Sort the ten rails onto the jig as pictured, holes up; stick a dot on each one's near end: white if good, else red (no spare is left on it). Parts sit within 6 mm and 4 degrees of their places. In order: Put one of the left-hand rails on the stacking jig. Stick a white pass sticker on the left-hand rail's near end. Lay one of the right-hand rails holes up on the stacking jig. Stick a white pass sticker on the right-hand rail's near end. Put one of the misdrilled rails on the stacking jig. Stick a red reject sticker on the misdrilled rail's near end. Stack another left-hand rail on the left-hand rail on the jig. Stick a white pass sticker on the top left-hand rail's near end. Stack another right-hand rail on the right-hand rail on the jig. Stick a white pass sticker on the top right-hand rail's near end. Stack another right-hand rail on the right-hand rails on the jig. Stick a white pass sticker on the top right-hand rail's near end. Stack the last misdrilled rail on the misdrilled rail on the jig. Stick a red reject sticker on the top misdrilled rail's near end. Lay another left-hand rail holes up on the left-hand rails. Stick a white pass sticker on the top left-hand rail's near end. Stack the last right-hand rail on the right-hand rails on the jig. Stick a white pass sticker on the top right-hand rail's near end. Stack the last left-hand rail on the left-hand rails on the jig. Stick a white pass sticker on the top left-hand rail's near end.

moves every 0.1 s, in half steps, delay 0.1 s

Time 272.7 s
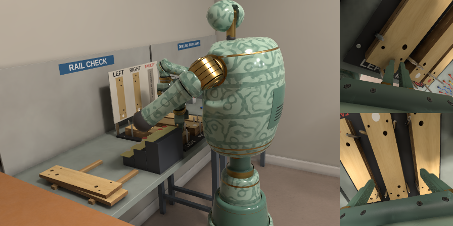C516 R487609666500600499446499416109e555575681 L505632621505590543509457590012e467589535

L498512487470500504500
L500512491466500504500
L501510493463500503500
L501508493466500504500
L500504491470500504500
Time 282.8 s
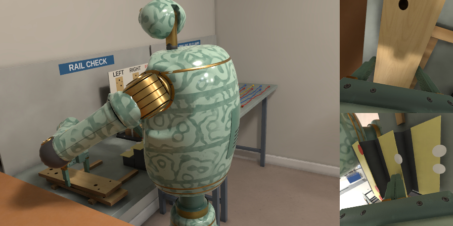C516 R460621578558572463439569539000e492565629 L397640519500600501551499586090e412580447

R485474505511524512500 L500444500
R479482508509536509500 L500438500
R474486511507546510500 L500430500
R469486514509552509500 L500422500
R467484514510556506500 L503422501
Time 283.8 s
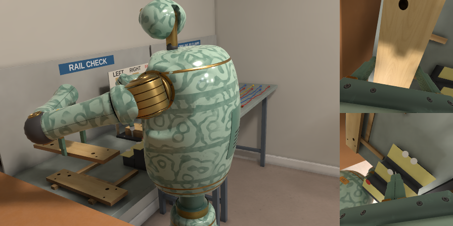C516 R446611584511589456483546587000e507556635 L398609521500600501549499587090e405561448

R480506535521552501500 L514492554500486500500
R483512538524552499500 L515496557501484502500
R488514538522548495500 L514498551501484502500
R493514535521542494500 L513496543500488500500
R493510526517532494500 L509496531500492500500
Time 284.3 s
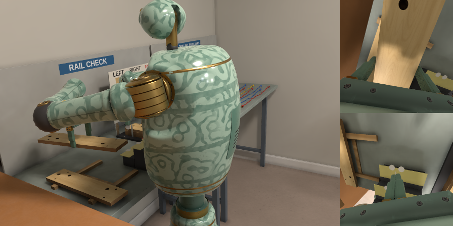C516 R440614593493596474528527592000e511554635 L402607535500600501535500594090e406557462

R496508518512524496500 L507496523503494501500
L504496512503496501500
hold
R502498499500500500500 L502498499
hold
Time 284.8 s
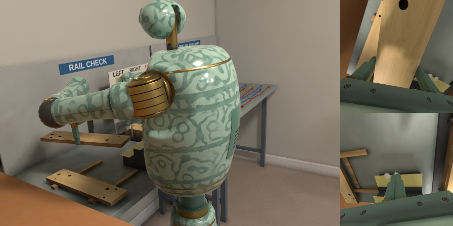C516 R439616598492598484546518587000e509554635 L403607541499600501530499595090e407556467

hold
B499498499
B499494498
B498490497
B496486496
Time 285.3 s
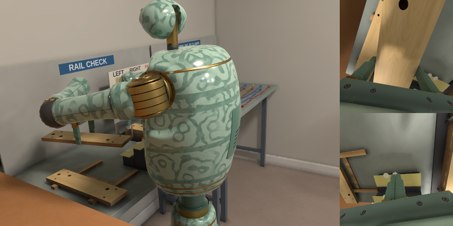C516 R440615599492598484546517587000e510554636 L404607542499600502531499595090e408556468

B495482494
B495479493
B494476492
B492472491
B491468490
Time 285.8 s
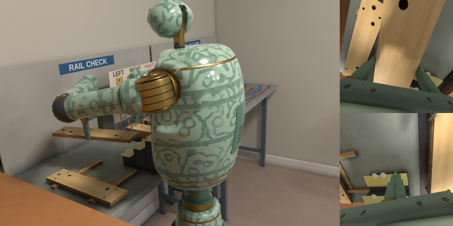C516 R449615611492598484548518586000e519554645 L412607555500600501533499594090e413556480

B491466489
B491463489
B490461488
B489459487
B488457486
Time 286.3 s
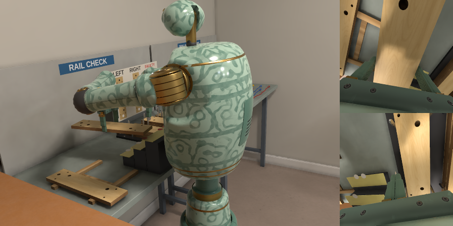C516 R465616631491598485552518584000e536554661 L426607576500600501537499593090e423556501

B488455486
B487454485
B487454485
B488453485
B488453485
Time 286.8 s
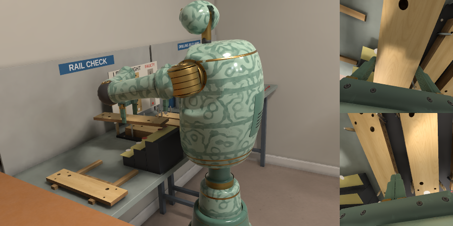C516 R488615655490598485556518581000e560554681 L445607602500600501543499591090e438556527

B487453485
B487454485
B488454486
B488456486
B489457486
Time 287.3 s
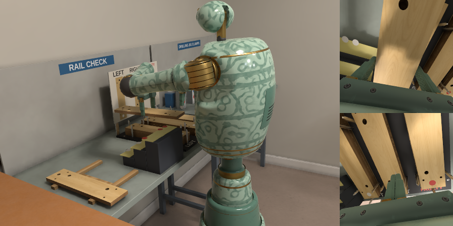C516 R511615678490598486561518577000e585554700 L466607628500600501548499588090e454556553

B489459487
B490462488
B491465489
B491467489
B492470490
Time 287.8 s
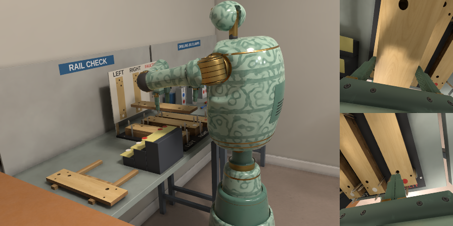C516 R532615696489598486564518574000e607554715 L484607648500600501552499586090e469556574

B493473492
B494476493
B495480494
B496484495
B497488496
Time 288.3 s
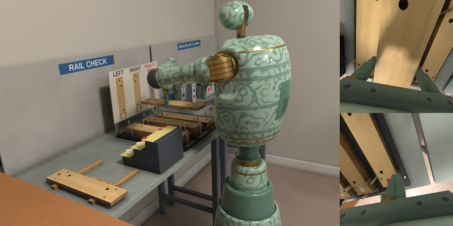C516 R545616707488598486567518572000e622554724 L496607661500600501554499584090e480556588

B498492497
hold
hold
hold
hold
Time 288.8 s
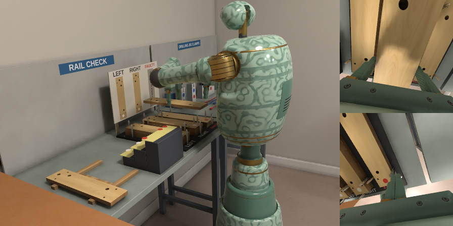C516 R548615709488598487567518572000e626554726 L498607663500600501555499584090e483556591

hold
hold
hold
R500498496 L498500501
R495500485497504504500 L492516511
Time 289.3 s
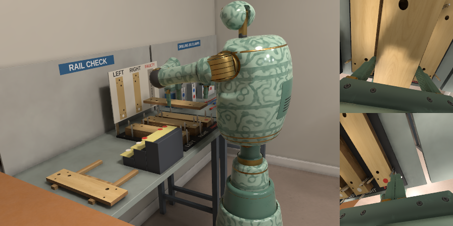C516 R548615709488598487567518572000e626554726 L498607663500600501555499584090e482556591

R489502470494508505500 L485536523
R481506454491514509500 L476554532
R474506439488518513500 L474564538
R470506428488520515500 L478570531
R469506421486522516500 L484568522
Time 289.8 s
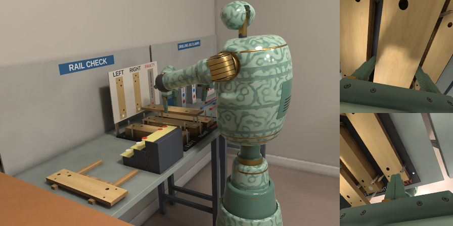C516 R543617697479596481573528562000e624556726 L493621671500600501555499584090e488563597

R470506428488520515500 L492560511
R474504439489518514500 L499550503
R481502454493512513500 L500538500
R488500468496508509500 L502526499
R495500482 L502512499
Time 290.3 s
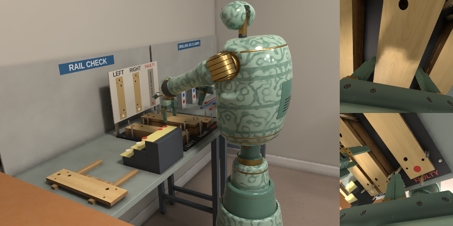C516 R536618681464590477578543547000e621561725 L491635673500600502555499584090e495571600

R499500494499502503500
hold
hold
L500498500
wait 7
L500498500500500500519
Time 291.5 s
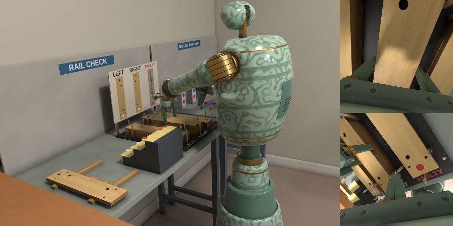C516 R535618679462590477577544545000e620562725 L491636673500600502555499584090e496571600

R500500496 L500500500
R498500492 L500502500
R497500490
R495500487 L502498499
R491502473 L500478496
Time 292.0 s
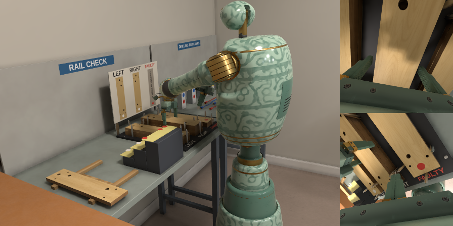C516 R535619678462590477578544545000e619563725 L491636673500600502555499584109e496571601

R486504458 L495456489
R477504440 L484440472
R472506422 L471432452
R468508413 L458432434
R467510412 L451436421
